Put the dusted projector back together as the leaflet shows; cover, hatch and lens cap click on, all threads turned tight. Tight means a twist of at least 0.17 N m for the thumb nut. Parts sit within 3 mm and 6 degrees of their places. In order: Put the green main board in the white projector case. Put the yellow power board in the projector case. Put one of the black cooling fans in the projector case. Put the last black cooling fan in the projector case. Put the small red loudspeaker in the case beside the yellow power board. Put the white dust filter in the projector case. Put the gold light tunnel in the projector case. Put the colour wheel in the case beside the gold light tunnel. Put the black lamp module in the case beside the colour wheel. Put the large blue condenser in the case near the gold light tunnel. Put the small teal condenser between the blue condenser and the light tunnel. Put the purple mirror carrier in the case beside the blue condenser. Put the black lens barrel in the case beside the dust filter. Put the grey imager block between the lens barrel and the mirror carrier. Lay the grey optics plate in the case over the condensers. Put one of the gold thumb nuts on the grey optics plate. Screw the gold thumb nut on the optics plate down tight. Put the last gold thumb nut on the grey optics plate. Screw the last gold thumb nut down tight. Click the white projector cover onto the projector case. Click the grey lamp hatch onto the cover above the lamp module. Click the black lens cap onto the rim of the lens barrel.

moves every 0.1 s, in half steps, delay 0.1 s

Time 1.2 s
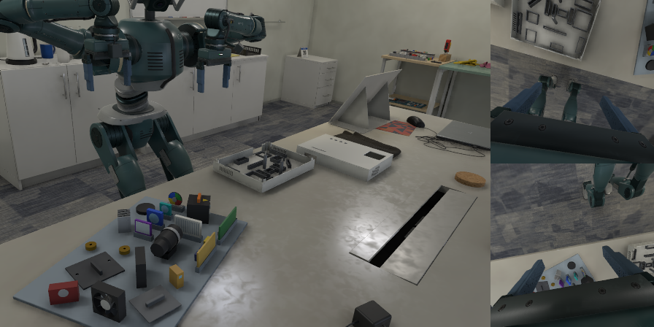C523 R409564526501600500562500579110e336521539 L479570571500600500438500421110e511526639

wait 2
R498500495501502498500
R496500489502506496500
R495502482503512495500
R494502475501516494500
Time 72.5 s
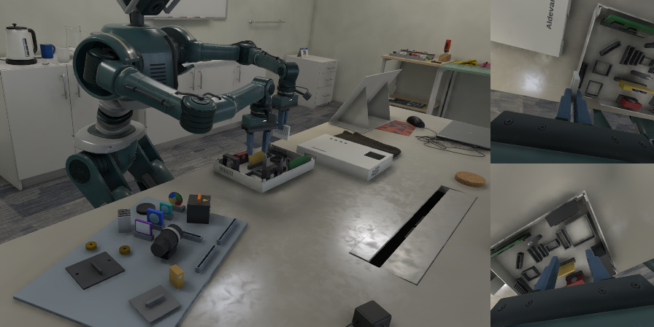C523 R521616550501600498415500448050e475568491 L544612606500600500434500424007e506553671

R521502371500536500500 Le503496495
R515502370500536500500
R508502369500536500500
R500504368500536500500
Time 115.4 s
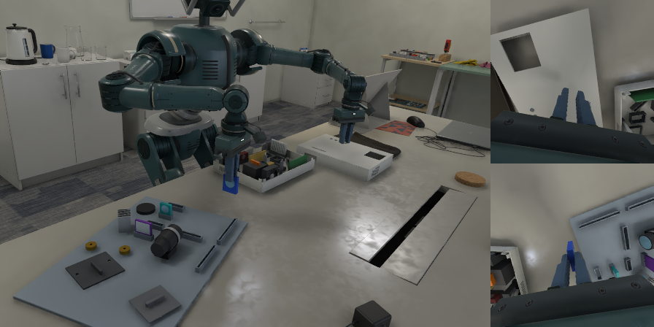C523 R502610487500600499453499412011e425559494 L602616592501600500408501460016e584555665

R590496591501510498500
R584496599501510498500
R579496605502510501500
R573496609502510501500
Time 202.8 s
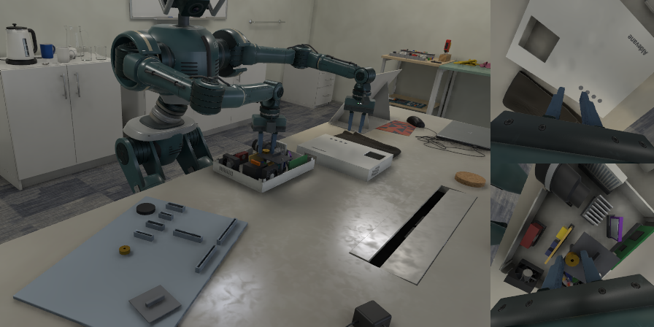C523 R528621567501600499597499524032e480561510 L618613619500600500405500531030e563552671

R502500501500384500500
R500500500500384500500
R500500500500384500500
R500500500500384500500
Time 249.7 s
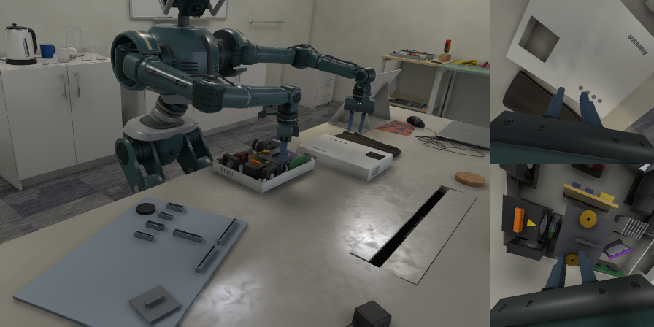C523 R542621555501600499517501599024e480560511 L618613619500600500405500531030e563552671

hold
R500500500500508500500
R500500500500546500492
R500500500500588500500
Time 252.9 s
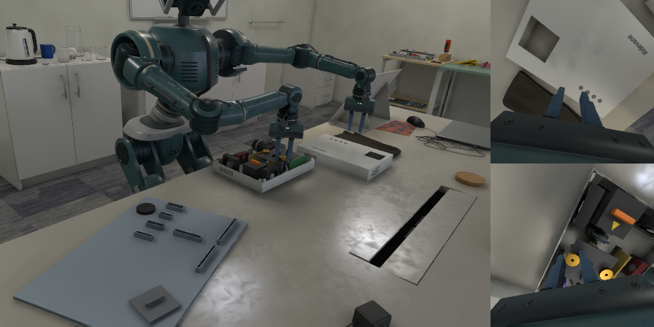C523 R542621555501600499400501503031e478576515 L618613619500600500405500531030e563552671

R499502502500490500500
R499502502500452500500
R500500500500412500500
R500500500500390500500
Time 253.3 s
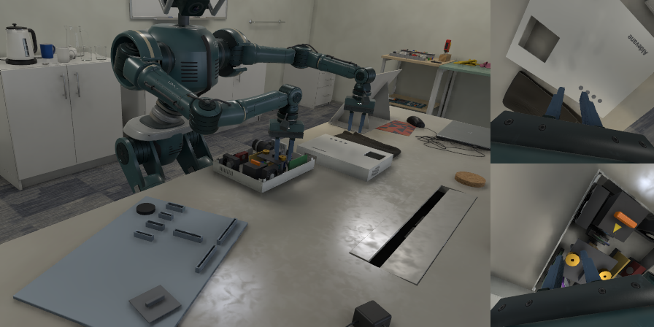C523 R542621555501600499401501489032e478576515 L618613619500600500405500531030e563552671

R500500500498384499500
R500500500498384499500
R500498500500386500500
R500500500499386502500
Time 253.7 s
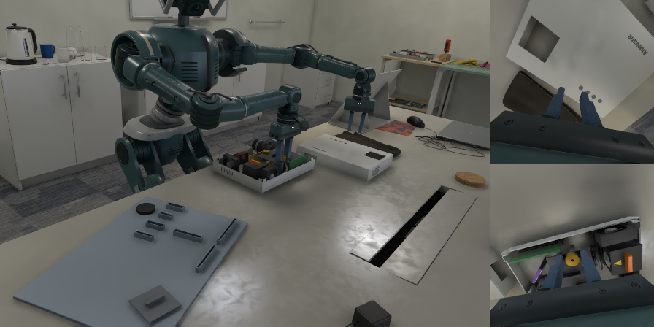C523 R542621555501600498439500421032e479571513 L618613619500600500405500531030e563552671

R500500500500384500500
R499500502500384500500
R500500500500384500500
R500500500498386499500
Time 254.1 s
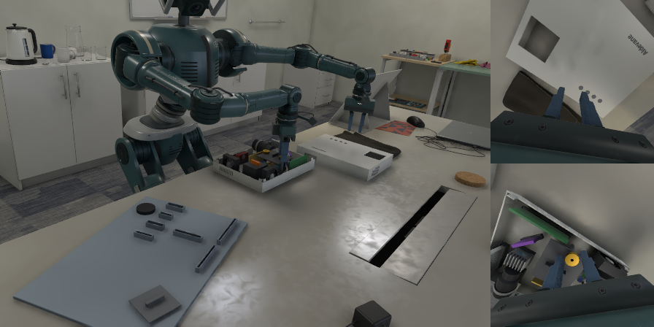C523 R542621555501600499517499402032e479568512 L618613619500600500405500531030e563552671

R500500500498384499500
R500500500500384500500
R500500500499384502500
R500500500499384502500
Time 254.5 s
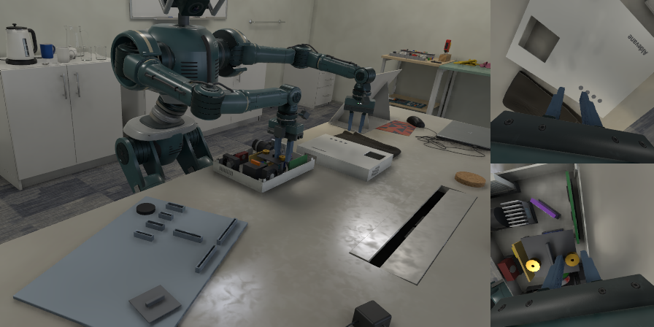C523 R542621555502600499584498446032e480565512 L618613619500600500405500531030e563552671

R502500501500386500500
R500500500500384500500
R500500500498384499500
R499500502498384499500
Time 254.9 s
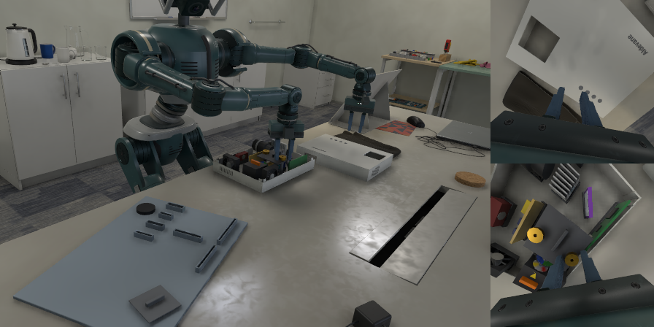C523 R542621555501600499597499526032e480562511 L618613619500600500405500531030e563552671

R499500502500386500500e502498501
R500500500499386502500
R501500498499392502500
R500500500500430500500
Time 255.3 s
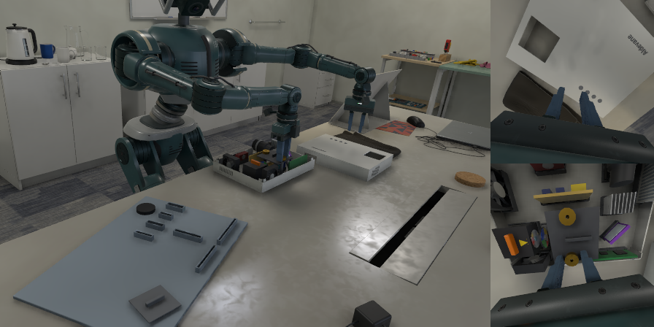C523 R542621555501600499547500588032e480561511 L618613619500600500405500531030e563552671

R500500500500472500500
hold
R500500500500500500492
hold
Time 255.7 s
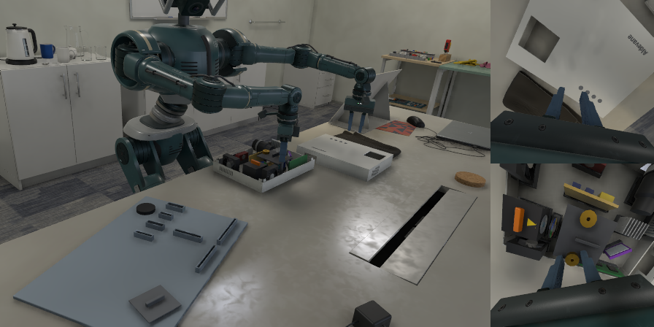C523 R542621555501600499516501599032e481560511 L618613619500600500405500531030e563552671

hold
R500500500500502500492
hold
R500500500500500500492
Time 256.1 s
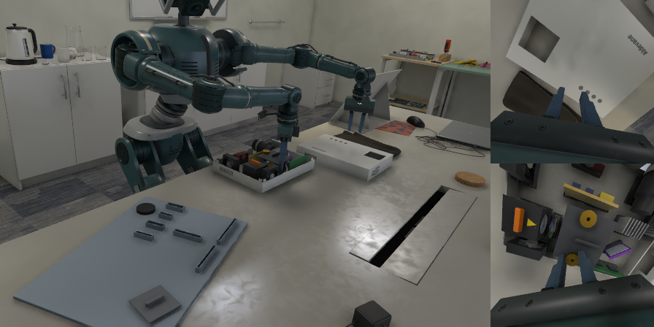C523 R542621555501600499517501599023e481560511 L618613619500600500405500531030e563552671

R500500500500506500500
R500500500500546500500
R500500500500588500500
R500500500500610500500
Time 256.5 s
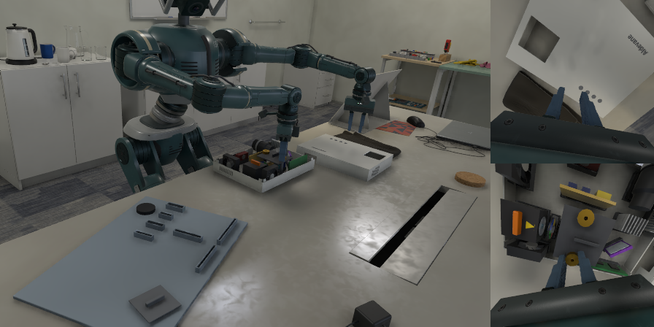C523 R542621555501600499529501596023e480560511 L618613619500600500405500531030e563552671

R500500500501614498500
R500500500501616498500
R500500500501616498500e497516501
R500500500502616501500
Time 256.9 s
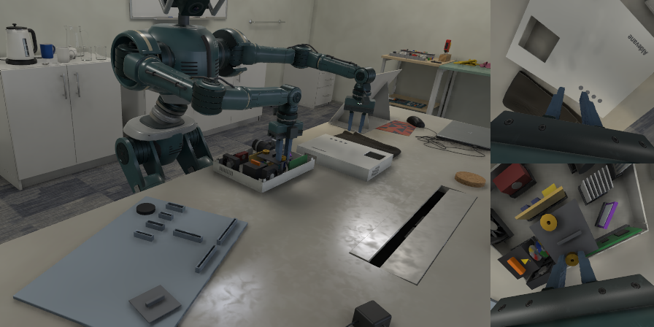C523 R542621555501600498589499545023e480562511 L618613619500600500405500531030e563552671

R500500500503616499500
R500500500501616498500
R500498500500616500500
R500498500500616500500
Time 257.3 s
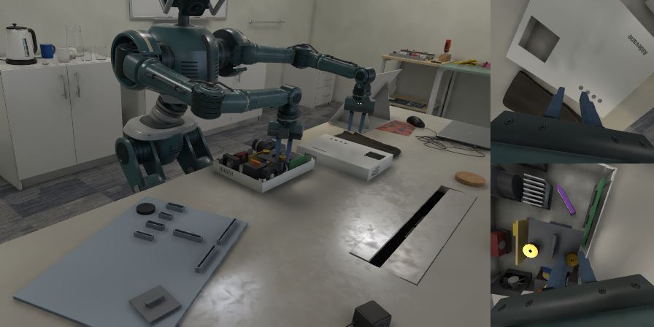C523 R542622555501600499593499464022e480564512 L618613619500600500405500531030e563552671

R500498500500616500500
R500498500501616498500
R500498500501616498500
R500498500501616498500e498518504
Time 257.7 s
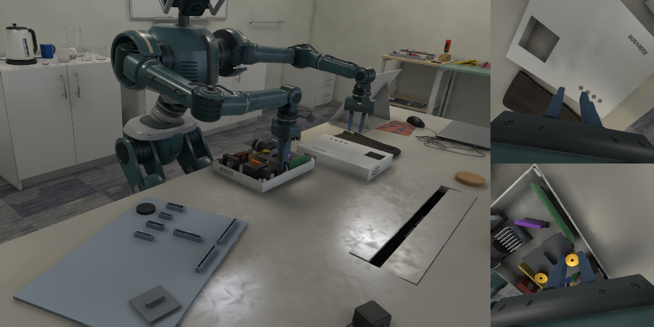C523 R542622555501600499537498407022e480567512 L618613619500600500405500531030e563552671

R500498500502614501500
R500498500503614499500
R500498500501616498500
R500498500501618498500
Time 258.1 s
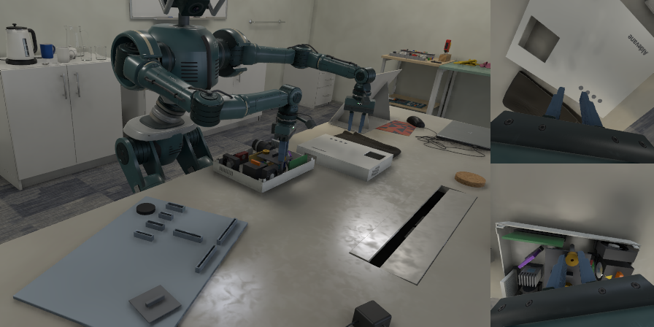C523 R542622555501600499457499410022e479570513 L618613619500600500405500531030e563552671

R500498500503618499500
R501498498503616499500e495524506
R501498498501608498500
R501498498500570500500
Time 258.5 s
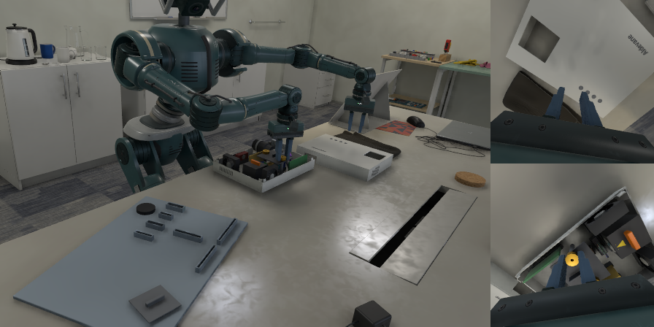C523 R542622555501600499404501472022e479574514 L618613619500600500405500531030e563552671

hold
hold
hold
R501498498500500500510
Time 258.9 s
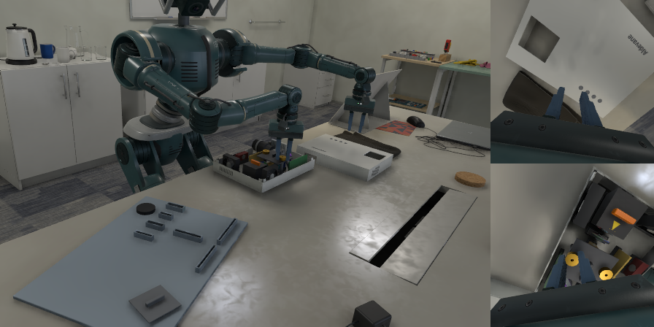C523 R542622555501600499400501503022e478576515 L618613619500600500405500531030e563552671

hold
hold
hold
R499502502500474500500
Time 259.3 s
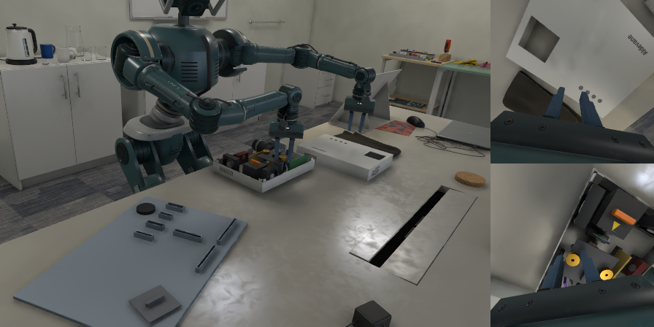C523 R542621555501600499400501503032e478576515 L618613619500600500405500531030e563552671

R499500502500430500500
R500500500500398500500
R500500500498386499500
R500500500498384499500
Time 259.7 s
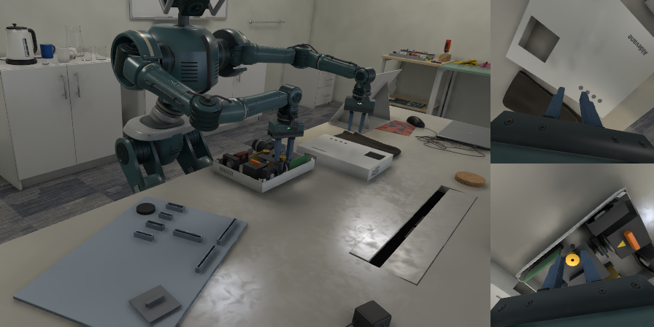C523 R542621555501600499412500452032e479573514 L618613619500600500405500531030e563552671

R500500500500384500500
R500500500499386502500
R500500500499384502500
R499500502498384499500
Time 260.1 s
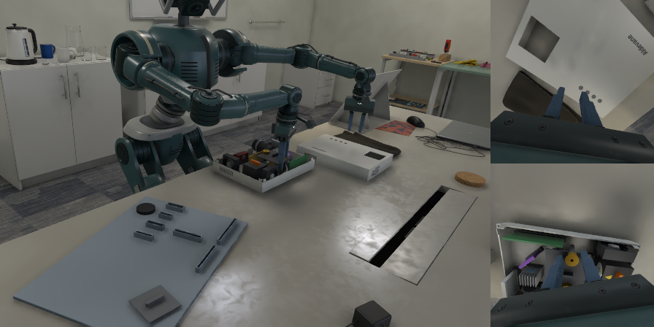C523 R542621555501600499476499403032e479569513 L618613619500600500405500531030e563552671

R499500502500384500500
R500500500500384500500
R502500501500384500500
R500500500498384499500
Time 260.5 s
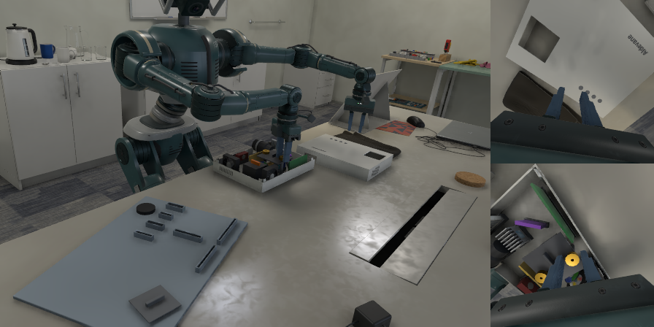C523 R542621555501600499555498417032e480566512 L618613619500600500405500531030e563552671

R500500500500384500500e501492498
R500500500499386502500
R500500500499386502500
R499500502498384499500
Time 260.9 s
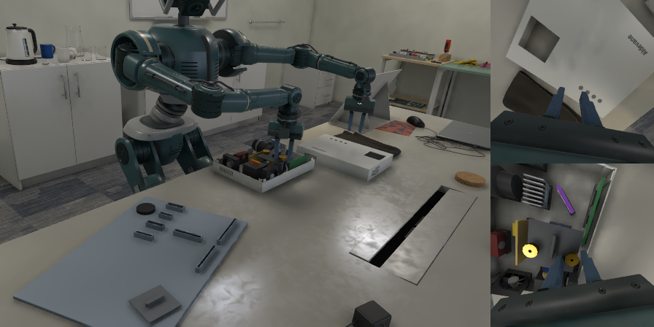C523 R542622555501600499599499484032e480564512 L618613619500600500405500531030e563552671

R500500500500384500500
R501500498500384500500
R500500500500384500500
R499500502500384500500
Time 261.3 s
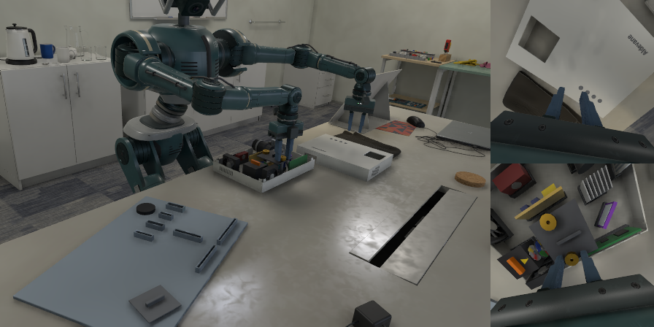C523 R542621555501600499578499562032e480561511 L618613619500600500405500531030e563552671

R500500500498384499500
R500500500498410499500
R500500500500452500500
hold
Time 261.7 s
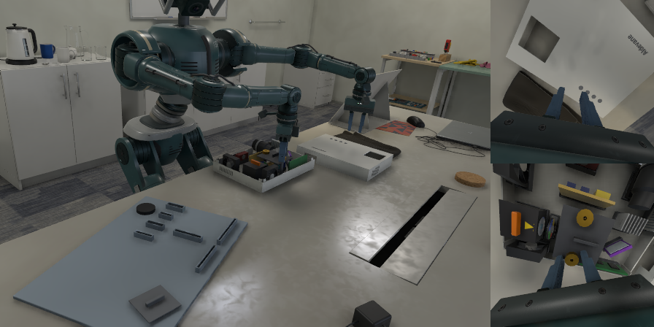C523 R542622555502600499519501598032e480560511 L618613619500600500405500531030e563552671

hold
R500500500499502502492
hold
R500500500500500500492
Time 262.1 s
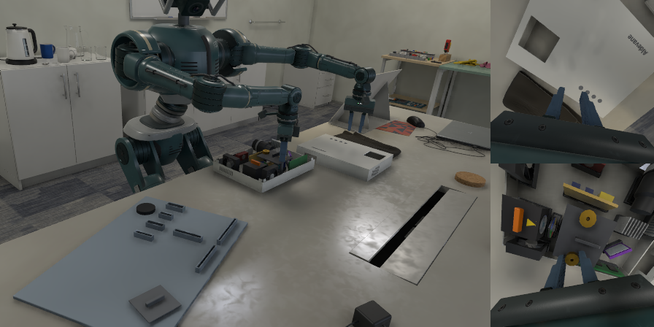C523 R542622555501600499517501599024e481560511 L618613619500600500405500531030e563552671

hold
hold
R500500500500500500492
R500500500500526500500
R500500500500570500500
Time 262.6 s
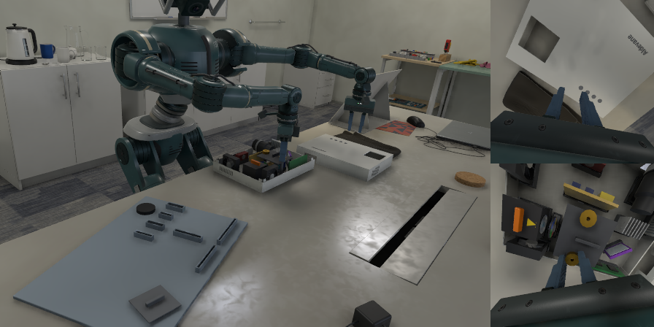C523 R542622555501600499517501599023e481560511 L618613619500600500405500531030e563552671

R500500500500602500500e497514501
R500500500501612498500
R500500500501616498500
R499500502503616499500
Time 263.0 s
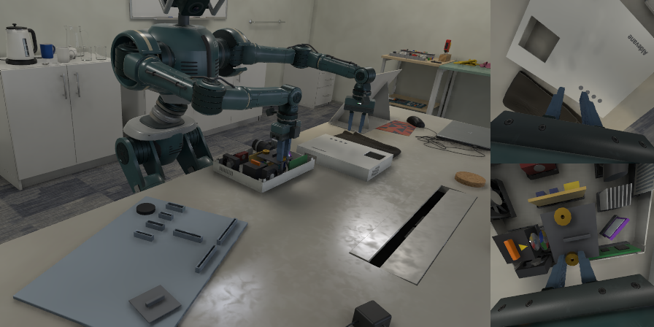C523 R542622555501600498571500570023e480562511 L618613619500600500405500531030e563552671

R500500500503616499500
R500500500501616498500
R500500500500616500500
R502500501500614500500
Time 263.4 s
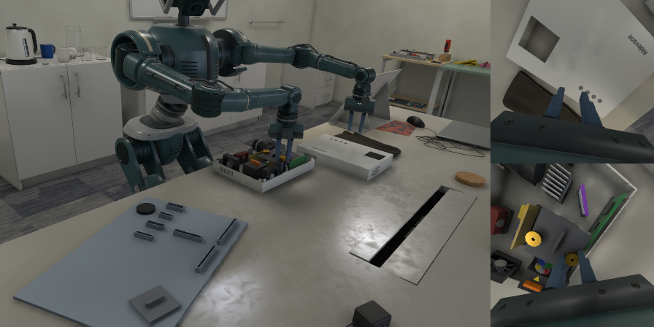C523 R542622555501600499600499494023e480563511 L618613619500600500405500531030e563552671

R502500501501614498500
R502500501501616498500
R500500500501616498500
R500500500503616499500e498522504
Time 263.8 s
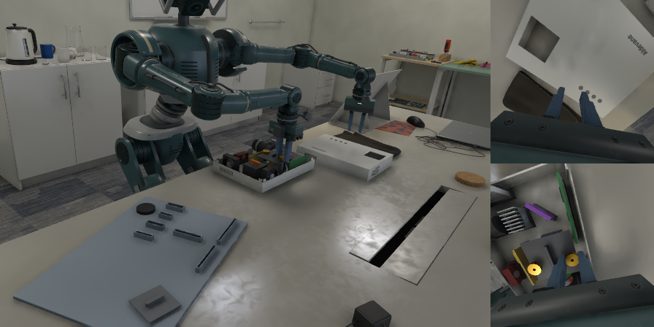C523 R542622555501600498564498423022e480565512 L618613619500600500405500531030e563552671

R500500500503616499500
R500500500502616501500
R500500500502616501500
R500500500500616500500
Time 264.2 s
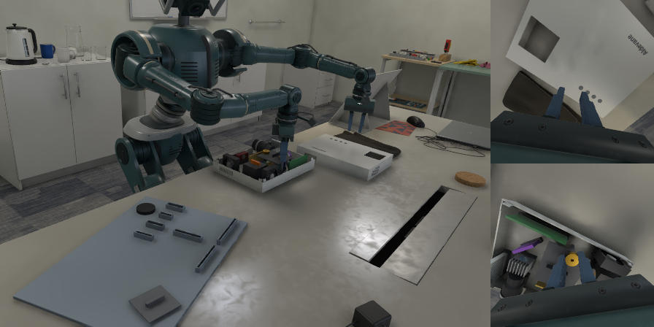C523 R542622555501600499486499401022e479569513 L618613619500600500405500531030e563552671

R500498500501616498500
R500498500501616498500
R500498500501616498500
R500498500503616499500e497522507
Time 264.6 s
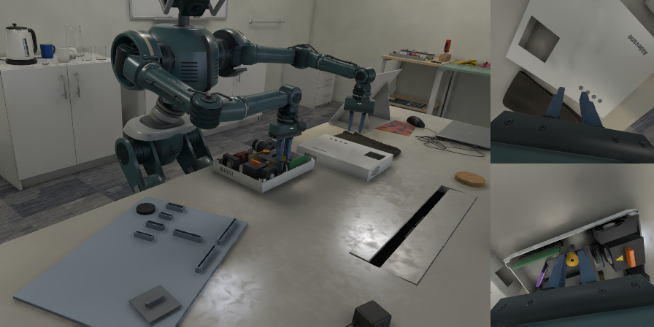C523 R542622555501600499417500444022e479572514 L618613619500600500405500531030e563552671

R500498500503592499500
R502498501501546498500
hold
R502498501500502500500
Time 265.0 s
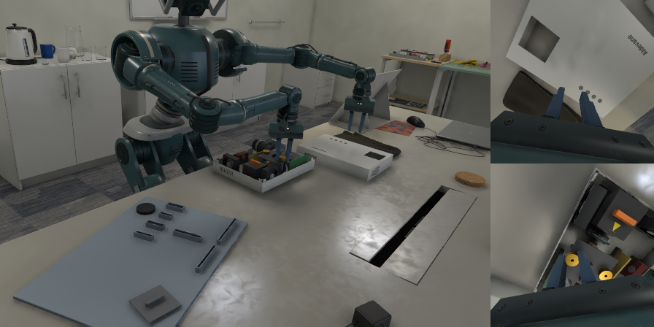C523 R542622555501600499400501502022e478575515 L618613619500600500405500531030e563552671

hold
hold
R500498500500498500510
hold
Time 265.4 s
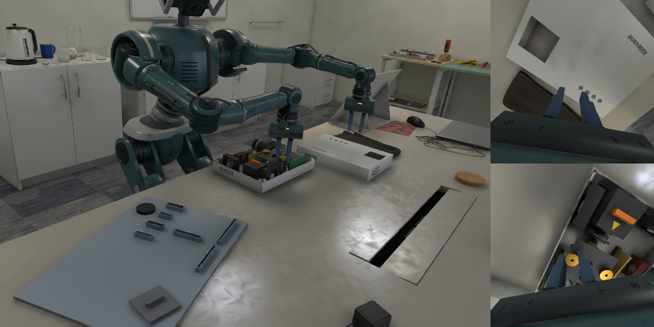C523 R542622555501600499400501503022e478575515 L618613619500600500405500531030e563552671

R500500500
R500502500500500500500
R500502500500476500500
R500500500500432500500
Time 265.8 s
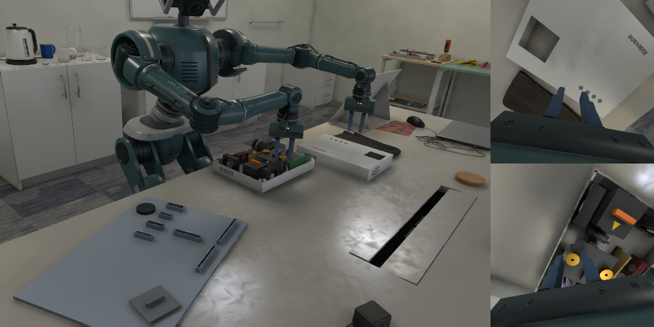C523 R542621555501600499400501502032e479575515 L618613619500600500405500531030e563552671

R500500500498398499500
R500500500498386499500
R500500500500384500500
R500500500499384502500
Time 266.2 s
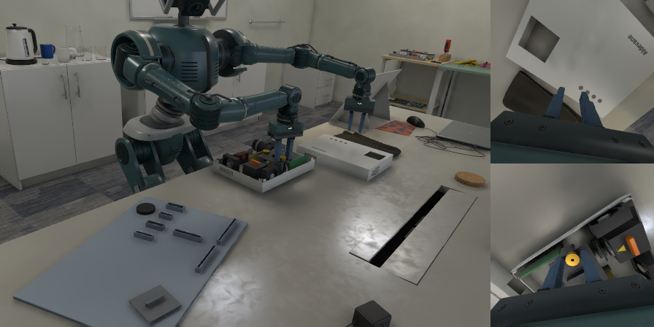C523 R542622555501600499417500444032e479572514 L618613619500600500405500531030e563552671

R500500500499384502500
R499500502500384500500
R500500500500384500500
R500500500498384499500
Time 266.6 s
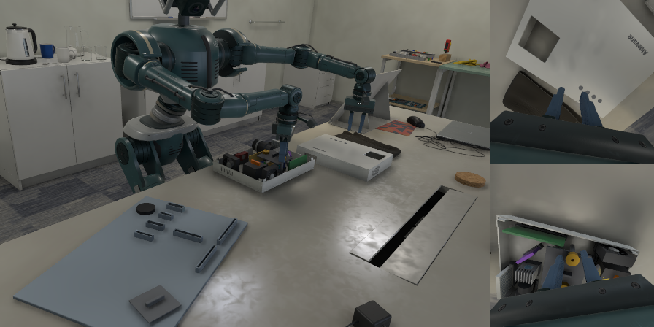C523 R542622555501600499486499401032e480568513 L618613619500600500405500531030e563552671

R500500500498384499500
R500500500500384500500
R500500500500386500500e501494498
R500500500500386500500
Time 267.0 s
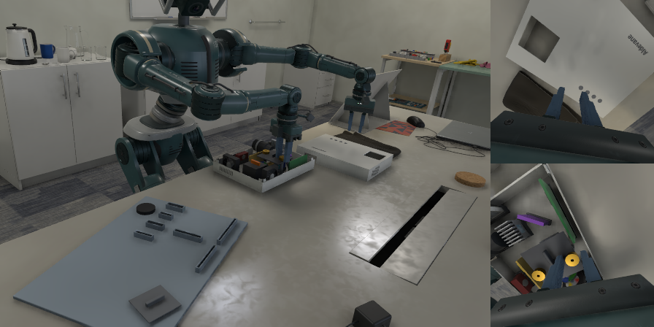C523 R542622555501600499564498423032e480565512 L618613619500600500405500531030e563552671

R500500500500384500500
R500500500497384501500
R500500500497384501500
R500500500500384500500
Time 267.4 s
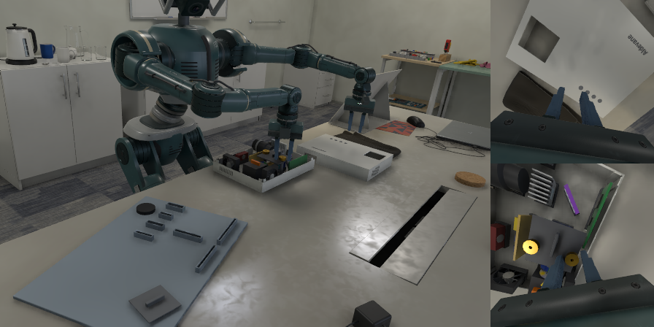C523 R542622555501600499600498495032e480563512 L618613619500600500405500531030e563552671

R500500500500384500500
R500500500500384500500
R499500502499384502500
R500500500499384502500
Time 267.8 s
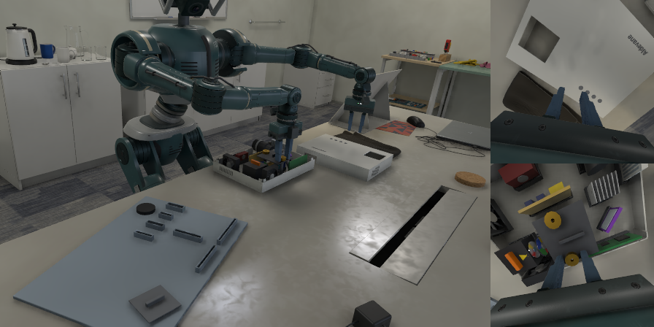C523 R542622555502600499571500570032e480561511 L618613619500600500405500531030e563552671

R500500500500408500500
R500500500500452500500
hold
hold
